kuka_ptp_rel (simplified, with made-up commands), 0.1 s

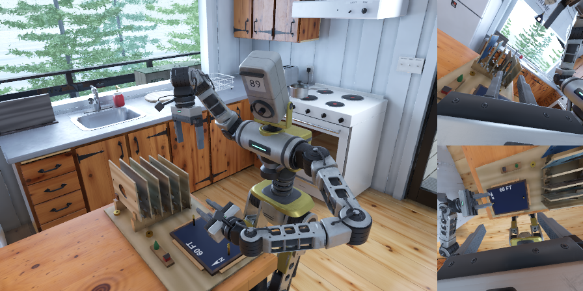R joints 146 6 -118 61 -30 97 -132, 426 -12 392, 3 14 -99, 0 -99 -14, 110. L joints 74 58 -80 94 -6 54 -71, 464 103 214, 0 -100 0, -92 0 38, 32. Torso joints 442. Base. Camera 927 770 802, -56 -71 -42, -77 63 -3

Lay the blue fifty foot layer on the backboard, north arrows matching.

R: PTP_REL {A1 -0.02, A2 0.05, A3 -0.02, A4 0.22, A5 -0.02, A6 -0.17, A7 0.06}
L: PTP_REL {A1 -0.52, A2 -4.12, A3 0.31, A4 -0.91, A5 -1.34, A6 -3.05, A7 -2.69}
SET_torso({t1 0.9})
